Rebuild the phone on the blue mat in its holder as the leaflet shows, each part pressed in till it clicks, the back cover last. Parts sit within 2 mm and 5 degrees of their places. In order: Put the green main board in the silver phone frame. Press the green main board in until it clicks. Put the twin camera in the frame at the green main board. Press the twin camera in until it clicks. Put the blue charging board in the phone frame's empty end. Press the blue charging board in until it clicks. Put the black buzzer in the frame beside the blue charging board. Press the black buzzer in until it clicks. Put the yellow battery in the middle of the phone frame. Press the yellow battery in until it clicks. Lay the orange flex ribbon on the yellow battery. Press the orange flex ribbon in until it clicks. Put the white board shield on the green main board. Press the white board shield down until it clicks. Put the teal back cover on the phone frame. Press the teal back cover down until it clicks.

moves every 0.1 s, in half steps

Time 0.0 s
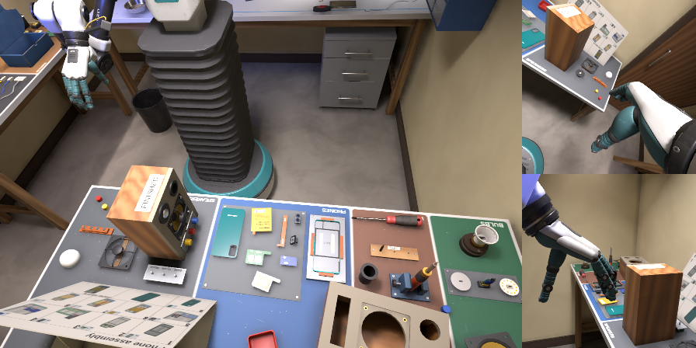C554 R364639439500600500485500401096t515488623i521606624m504606625r487607622l472604602e333649504

R502498500
B502502503
B506507509
R506498499 B511514519
B517522529
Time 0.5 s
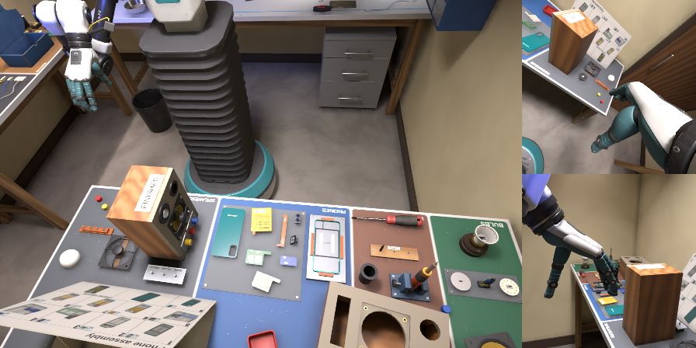C554 R370639435501600499489500401096t515488623i521606624m504606625r487607622l472604602e336649499

B522529539
B527535547
B531542556
B535547562
B538551568
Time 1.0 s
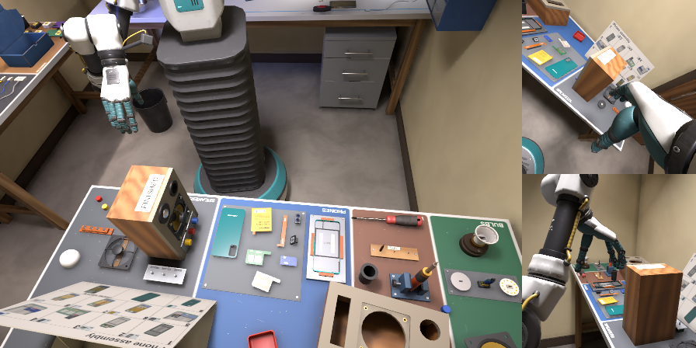C554 R408639409501600500508500400096t515488623i521606624m504606625r487607622l472604602e361649468

B540555572
B541558576
R504496501 B542559578
B542559578
B542559578
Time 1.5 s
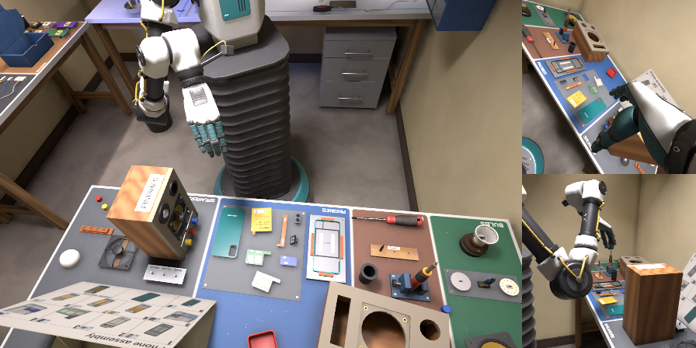C554 R470639385500600500535500406096t515488623i521606624m504606625r487607622l472604602e407649431

B541558576
B539555572
B537551568
B535547563
B532542556
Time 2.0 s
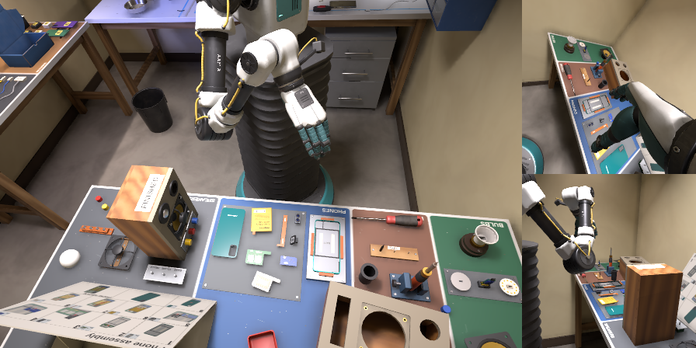C554 R529639380500600500557500418096t515488623i521606624m504606625r487607622l472604602e457649408

B528536549
B522529540
B517522530
B512515520
B506508511
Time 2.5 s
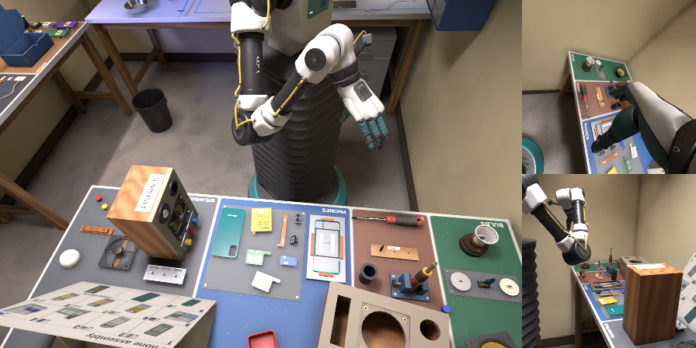C554 R557639383500600500566500425096t515488623i521606624m504606625r487607622l472604602e486648401

hold
hold
hold
hold
hold
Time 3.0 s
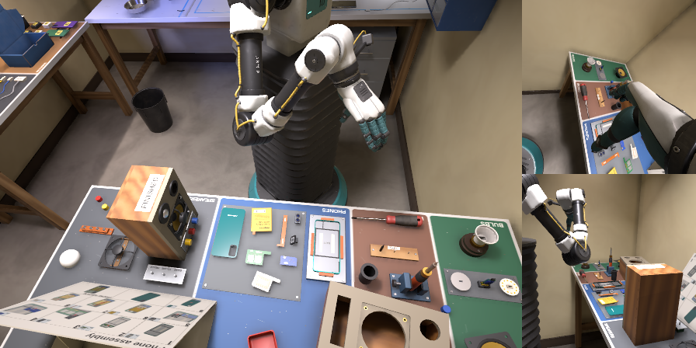C554 R557639383500600500566500425096t515488623i521606624m504606625r487607622l472604602e487649401

hold
hold
hold
hold
Rm500498500
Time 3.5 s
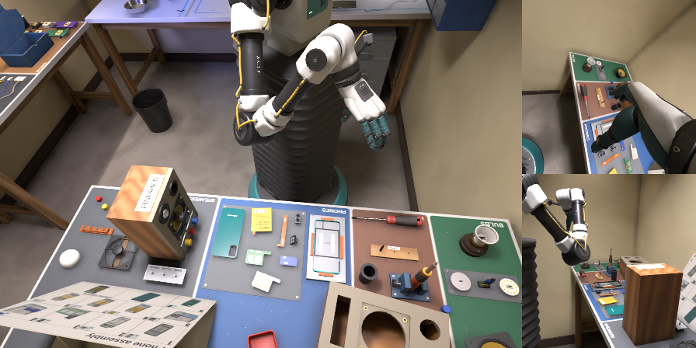C554 R557639383500600500567500425096t515488623i521606624m504606625r487607622l472604602e488649401

Ri498500500m500481499r500489501l500498501
Ri496500500m500456485r500458494l502476507
Ri495500500m502446462r502437467l506446496
Rm502460457r503451448l507440468
Ri498500500m502484470l505463455
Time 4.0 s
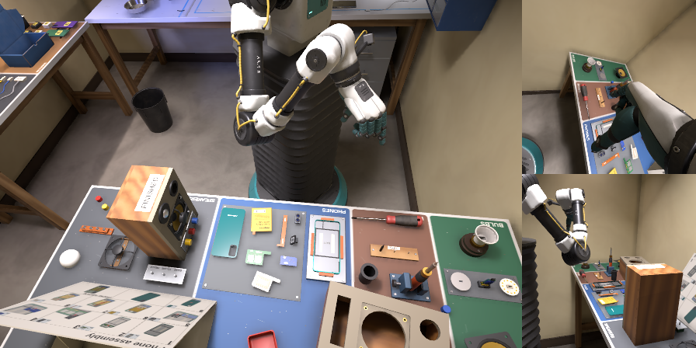C554 R557639383500600500567500425072t515488623i516604624m506545585r490540580l478541585e488649401

Rl501490466
Rm500499494l500500486
Rm500500496r500501495l500501494
Rm500500497
R503498504
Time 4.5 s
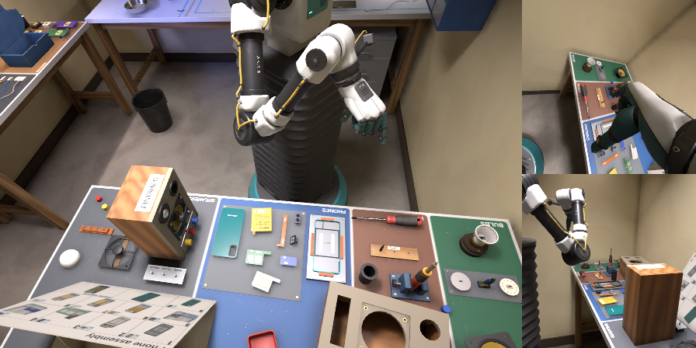C554 R557639383500600500567500425072t515488623i515606624m506544575r490541567l479539560e488649401

R505498505504502497500r500500499
R507500507505502495500
R508502509507504493500
R508504511508504490500
R511504514512504488500
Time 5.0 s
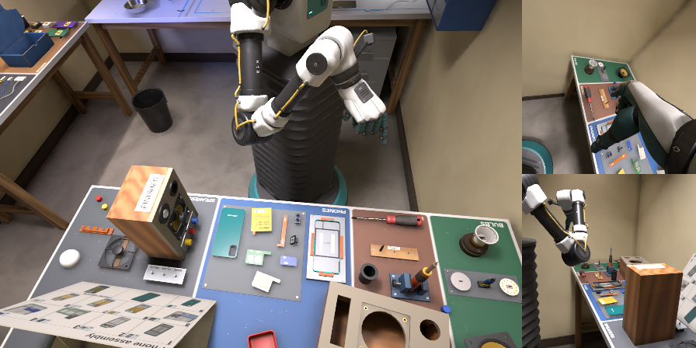C554 R559640385506600506565500424072t515488623i515606624m506544575r490540566l479539560e486649402

R513504516516506487500
R515504518518508485500
R516504520522510484500
R516504524523510482500
R517502525527512479500
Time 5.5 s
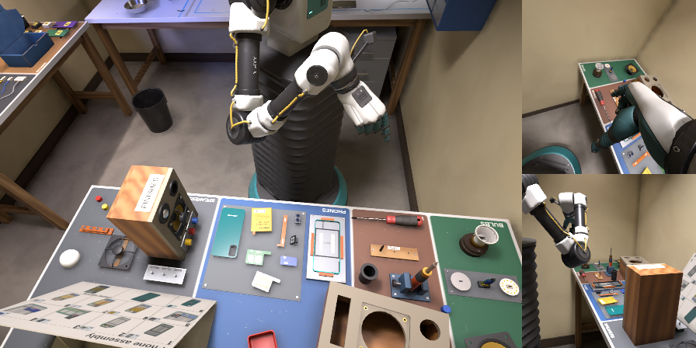C554 R563641390521595522559505420072t515488623i515606624m506544575r490540566l479539560e482649403

R517502527533514478500
R517500527537516477500
R517498529541518479500
R516494532545520478500
R515490530551522477500
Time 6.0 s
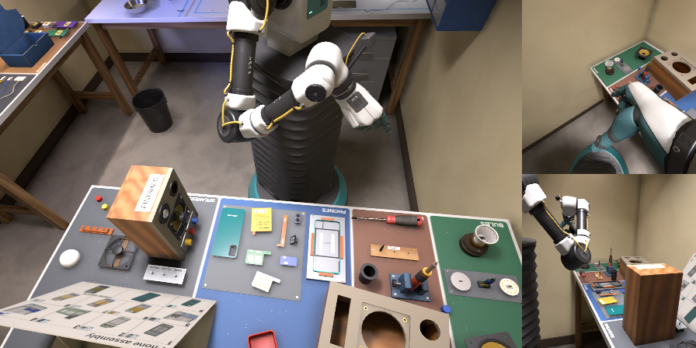C554 R567641398543577547549524416072t515488623i515606624m506544575r490540566l479539560e476649405

R515486528555524478500
R513484526559526479500
R512478522565528478500
R509476519570532480500
R508472511574534483500
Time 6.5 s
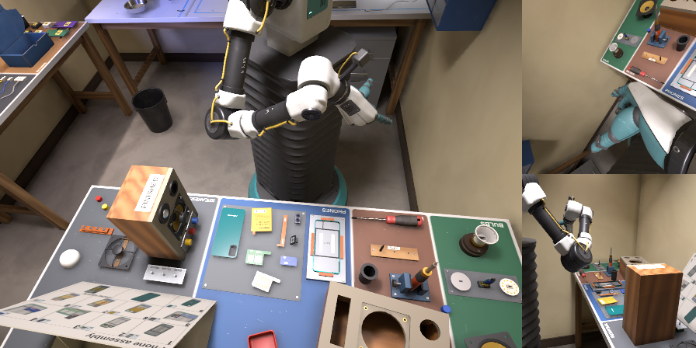C554 R571634404568536564537559428072t515488623i515606624m506544575r490540566l479539560e467648407

R505470503580534484500
R503470493585536485500
R500470486587538489500
R498472476590538490500
R496474466594540491500
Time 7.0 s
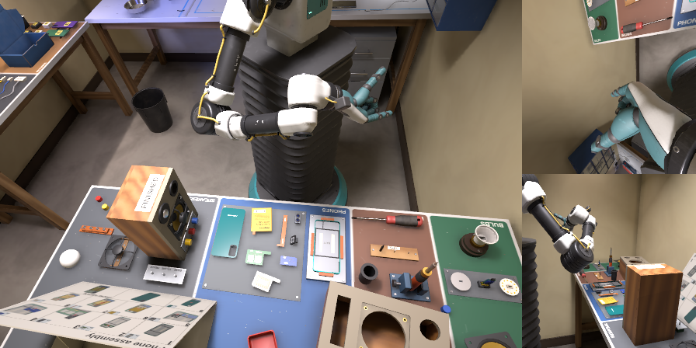C554 R571626399588484545529593477072t515488623i515606624m506544575r490540566l479539560e458645410

R492480455598542493500
R488484445603542494500
R483492438604542494500
R480502430604542494500
R477512425605542496500
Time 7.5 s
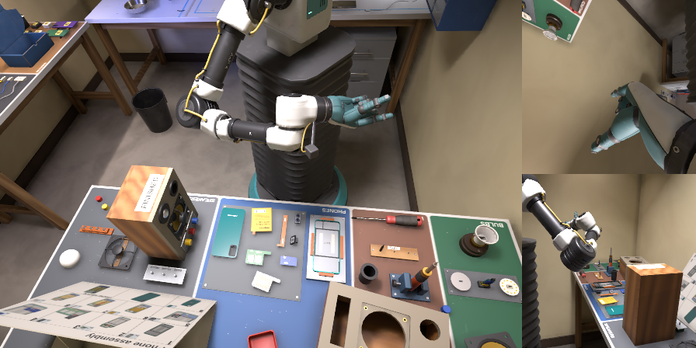C554 R567623382592465485538580547072t515488623i515606624m506544575r490540566l479539560e448640412

R472520422605544496500
R467528418606546493500
R462536421606546491500
R455544421604546492500
R452552423602548490500
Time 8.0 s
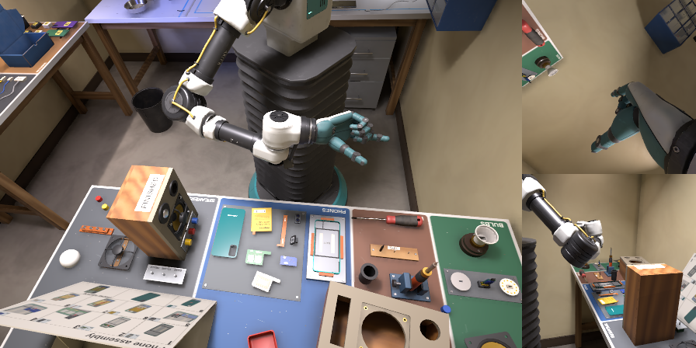C554 R556633359574501433566517573072t515488623i515606624m506544575r490540566l479539560e440634413

R448560426601550488500
R445562432597550487500
R440564437593552486500
R437568442589554484500
R434572447586556483500
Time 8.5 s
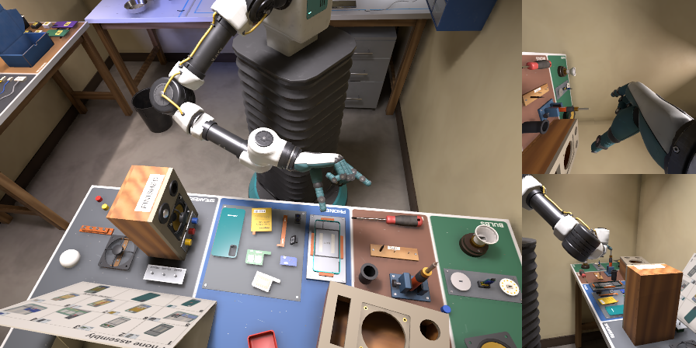C554 R539652342545554429588462527072t515488623i515606624m506544575r490540566l479539560e434627414

R433568453580556484500
R428568458576558482500
R429564464570558484500
R426564470566560482500
R426560474558558486500e487478498
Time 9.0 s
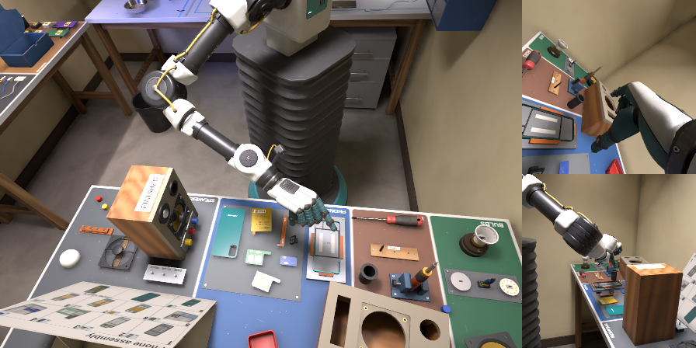C554 R520671334527586457576454455072t515488623i515606624m506544575r490540566l479539560e430622414

R427558478554558486500e489476494
R430554482549556487500e490478492
R432548486542556486500
R433542489539552489500
R433540491535550490500
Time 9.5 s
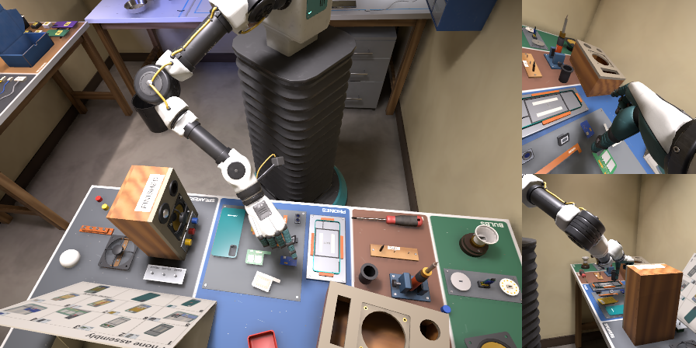C554 R502684331523596482540474412072t515488623i515606624m506544575r490540566l479539560e428617413

R438536495531548492500
R443532498525544493500
R447528501521540494500
R451522500519536495500
R458518501516534497500
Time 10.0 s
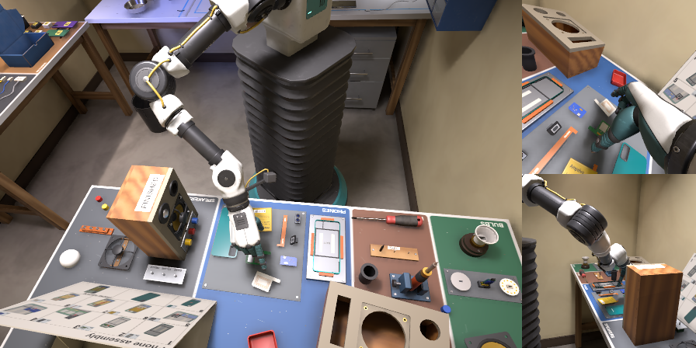C554 R488692330525597493505492400072t515488623i515606624m506544575r490540566l479539560e426613412

R464516502514528498500
R470512503510524498500
R476508502508518499500
R482504501506514499500
R488502502504510499500
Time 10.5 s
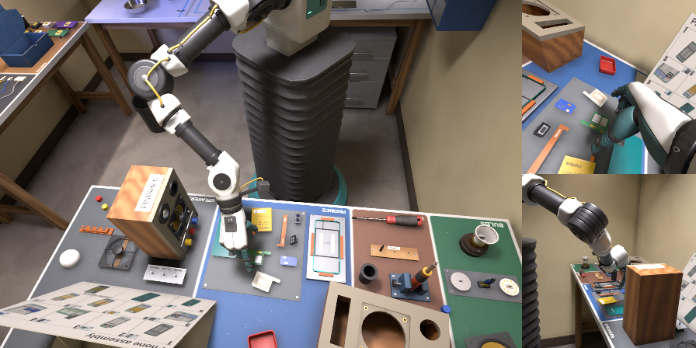C554 R481696331526596496487500401072t515488623i515606624m506544575r490540566l479539560e426611412

hold
R500498502
hold
hold
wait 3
R502494502
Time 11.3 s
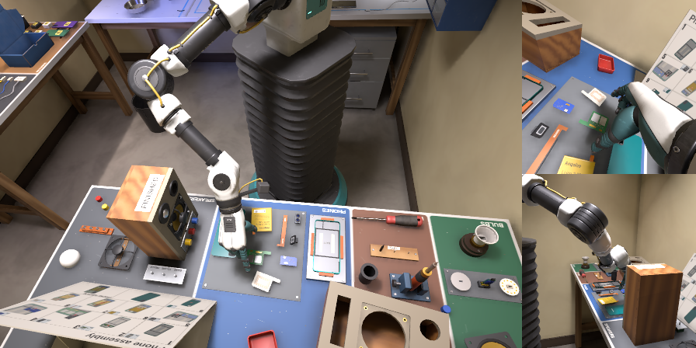C554 R481696331526597496486500401072t515488623i515606624m506544575r490540566l479539560e426612412

R502492502
hold
R502496502
hold
hold
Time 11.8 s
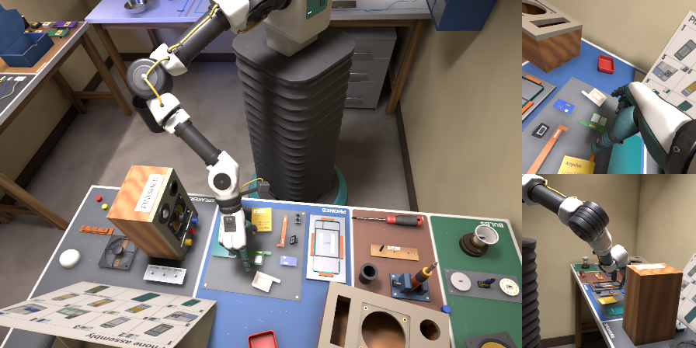C554 R481696331526597496486500401072t515488623i515606624m506544575r490540566l479539560e426610411

R500502502t500510502i500490502
R500508502t500512502i500489502
R500512502t500513501i500486501
R502512502t500510500i500489500
R502510502t500509499i500490499
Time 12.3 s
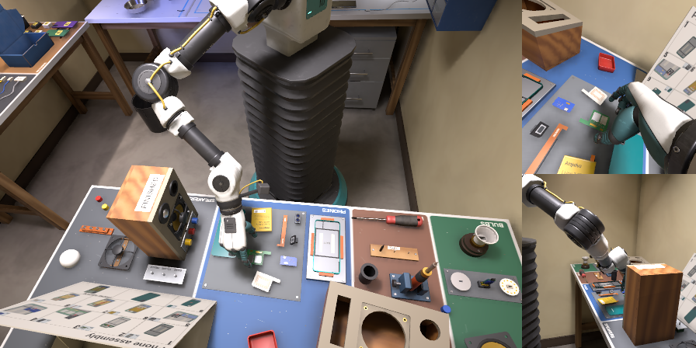C554 R481698331526597496486500401048t515503625i515589626m506544575r490540566l479539560e427617415

R502510502t500509500i500490500
R502512502500500502500t500510500i500488500
R502512502t500511500i500489500
R502512500t500509500i500495500
R500512500t500503499i500494499
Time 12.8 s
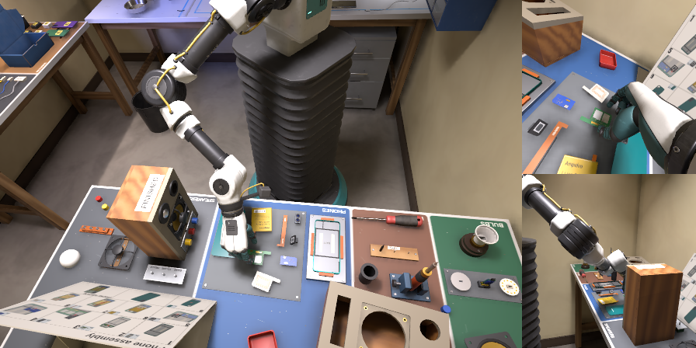C554 R481702331525597496486500401025t515518625i516573625m506544574r490540566l479539560e429624418

R502512502t501519496i502477494m500500497r500500498l500501498
R502510502t500504499i500495499m500500499r500499500l500500499
Rt501519496i502486496m500500498r500500498l501500498
Rt499492502i498513503m500500502r500500501l501500501
Rl500500501
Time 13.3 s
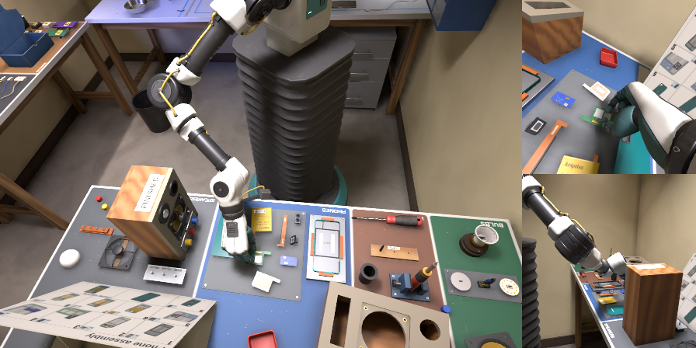C554 R481704331525597496486500401004t516533622i517560623m506544573r490540565l479539558e431628420

R502498502
hold
Ri500501500
R502502500
R502514500
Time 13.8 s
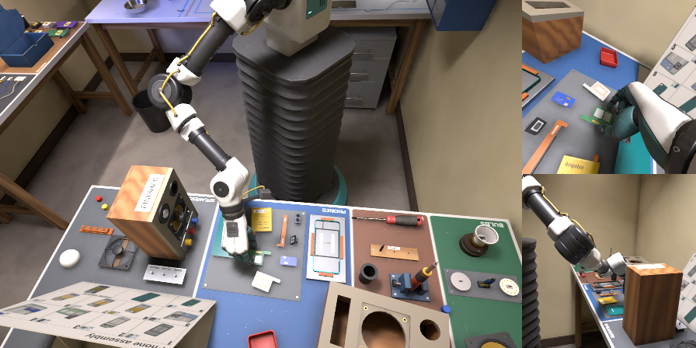C554 R481705331525597496486500401022t515521625i515572625m506544574r490540566l478539559e431628421

R502522500
R502522502
R502516502
hold
R502500500500500500500
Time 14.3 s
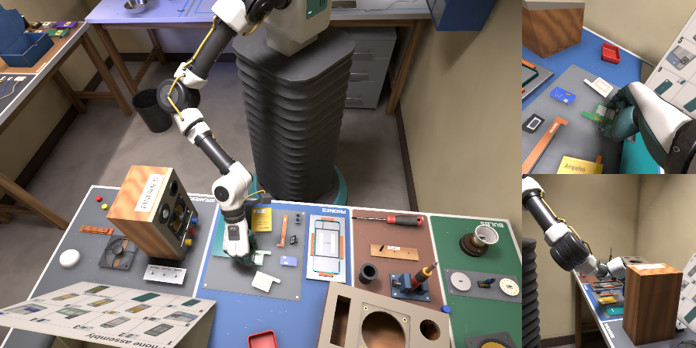C554 R481709331525597496486500401022t515521625i515572625m506544574r490540566l478539559e434634423

hold
hold
Rt501506500i500495500
hold
Rt500501500i500495500
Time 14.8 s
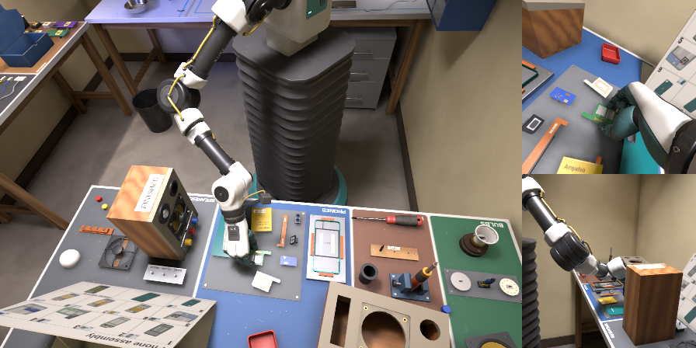C554 R481709331525597496486500401019t515523625i515570626m506544574r490540566l478539559e434634423

Ri500494500
Rt500506499i500495499m500500499r500500499
Rt500508499m500500497r500500497l501500498
Ri500496499
Rt500504499m500500497r500500497l501500497
